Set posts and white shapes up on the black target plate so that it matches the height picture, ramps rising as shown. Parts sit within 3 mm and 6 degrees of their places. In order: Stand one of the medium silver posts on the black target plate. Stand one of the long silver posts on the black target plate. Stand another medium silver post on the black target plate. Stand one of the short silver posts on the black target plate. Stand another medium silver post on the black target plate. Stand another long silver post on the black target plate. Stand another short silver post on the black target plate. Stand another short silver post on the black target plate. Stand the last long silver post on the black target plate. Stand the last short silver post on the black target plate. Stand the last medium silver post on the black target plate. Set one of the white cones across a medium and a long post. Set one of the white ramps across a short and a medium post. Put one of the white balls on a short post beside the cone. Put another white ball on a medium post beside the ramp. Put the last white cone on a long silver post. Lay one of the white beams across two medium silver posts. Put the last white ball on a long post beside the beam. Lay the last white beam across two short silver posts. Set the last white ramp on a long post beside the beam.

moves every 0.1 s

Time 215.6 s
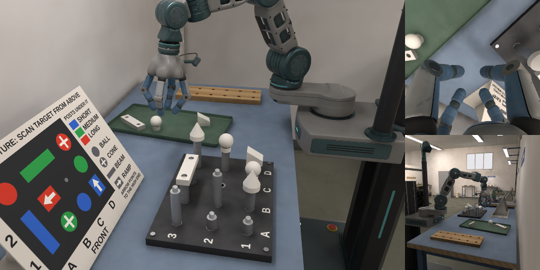C528 R468606488487599492475489404046t500467657i532500657m500532656r468500657e540528522

R485513552499527504500r497500501
R485513551499527505500t500499500
R484515551499526505500
R484517552499524504500
R485522549500518503500
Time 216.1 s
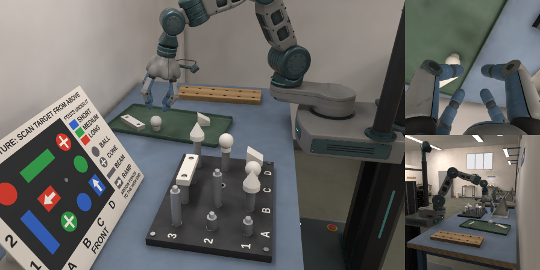C528 R460613513478598497438484423050t500465657i534500658m500534657r466500657e541527532

R487525541500510502500
R492525529501504501500
R496522515
R499515505
R500507501
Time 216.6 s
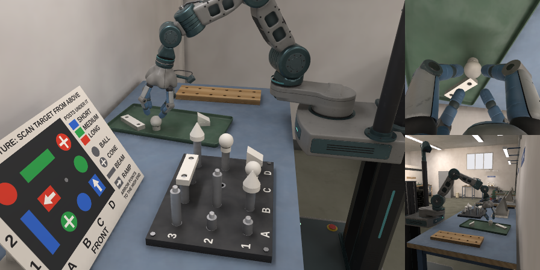C528 R457625526476597500431483429050t500465657i534500658m500534657r466500657e536530537

hold
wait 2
R500500500
R500501500
R499504499499501500500
R499508499
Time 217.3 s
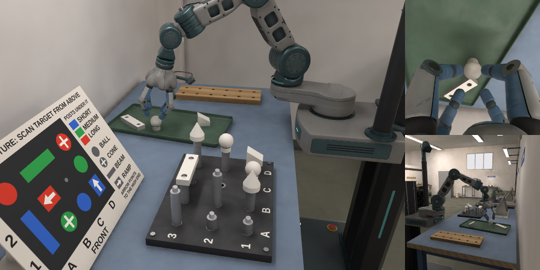C528 R456626526476597500431483430050t500465657i534500658m500534657r466500657e536530536

R500512499
R500515500
R500516500
R500516500
R501512500
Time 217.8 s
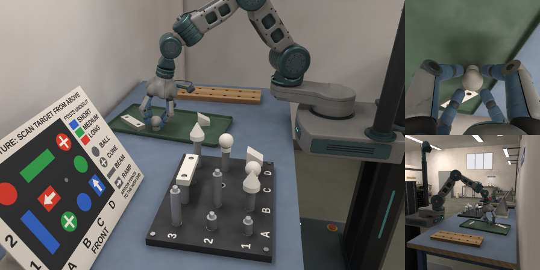C528 R456634526476597500431483430050t500465657i534500658m500534657r466500657e533533536

R500507500
R500503500
hold
hold
Rt500505500i495500500m500495500r505500500
R500500500
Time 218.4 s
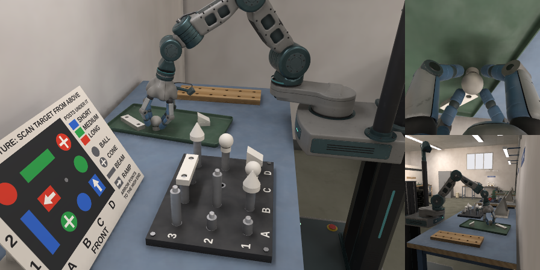C528 R456635526476597500431483430046t500467657i533500658m500532657r468500657e532533536

Ri494500500
Rt500505500i494500500m500495500r505500500
Rt500505500i494500500m500495500r505500500
Rt500505500i494500500
Rt500499500i499500499m500495500r499500500
Rt500503498i494500497m500496498r505500498
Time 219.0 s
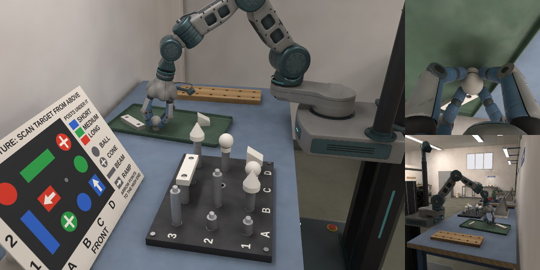C528 R456635526476597500431483430035t500473658i527500659m500527658r472500658e532533536

Rt500508496i487500494m500489495r512500495
Rt500512495i482500492m500485492r518500492
R500499500t500509497i486500495m500488495r514500495
R500494500i486500494r514500494
R500487499m500488495
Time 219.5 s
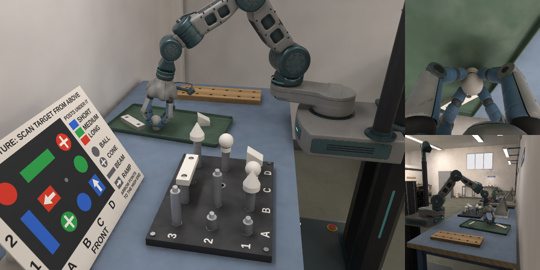C528 R456634526476597500431483430032t500474657i525500657m500525657r473500657e532533536

R502478492
R504472482500499500500i485500494r515500494
R507472467500498500500t500510496i484500493m500486494r516500493
R510474454501496500500i483500493m500485493r517500493
R512478445501492500500t500512495i481500491m500483492r519500491
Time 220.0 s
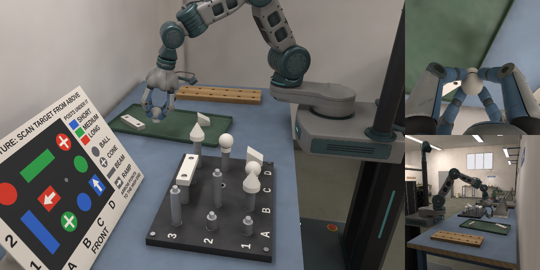C528 R459621513476597499433483428032t500474657i525500657m500525657r474500657e538529531

R512482442500489500500
R512485442500488500500
R512486442500487500500
R513486441500486500500
R512486441500486500500
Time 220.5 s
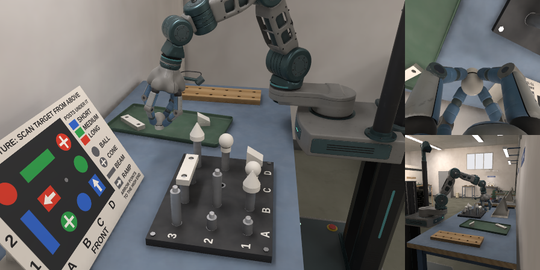C528 R465613482476597494451483415032t500474657i525500657m500525657r474500657e541527518

R512486441500487500500e499505477
R513487441499487500500e498506476
R513487443499486500500
R512486442500486500500
R512486441500486500500
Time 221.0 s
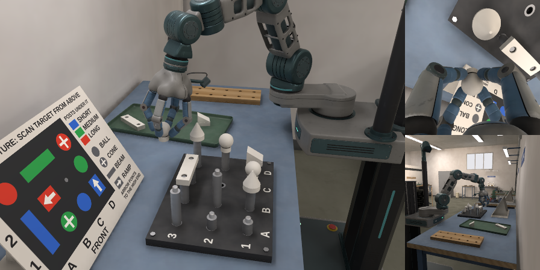C528 R471606451478597488473483405032t500474657i525500657m500525657r474500657e540530504

R512486442500487500500
R512486442500487500500
R512486441499487500500
R512489441499489500500
R512492443500492500500
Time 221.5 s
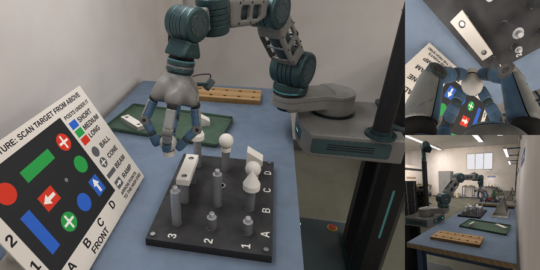C528 R477599420482597484496483402032t500474657i525500657m500525657r474500657e538538483

R511499448500495500500
R509507457
R505513474
R502515488499500501500
R500510497
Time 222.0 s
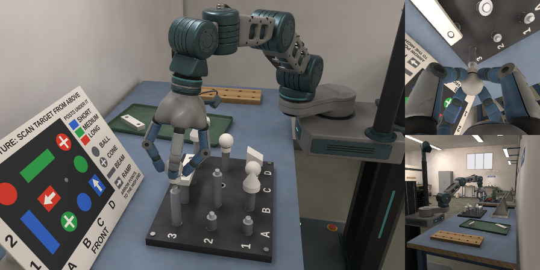C528 R481603401483597483500483401032t500474657i525500657m500525657r474500657e538547467

hold
hold
Ri482499492m499483492r518499492
hold
hold
R501501500
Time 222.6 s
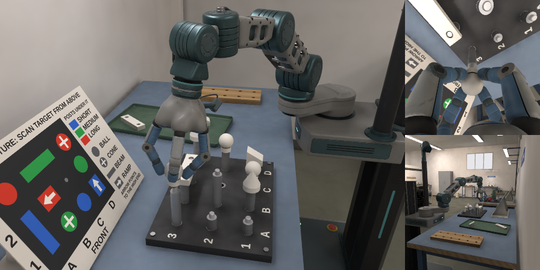C528 R481604401483597483500482402032t500474657i525500657m500525657r474500657e538547468

R501503501
R501503501
R500503501
R501504500
R501506500
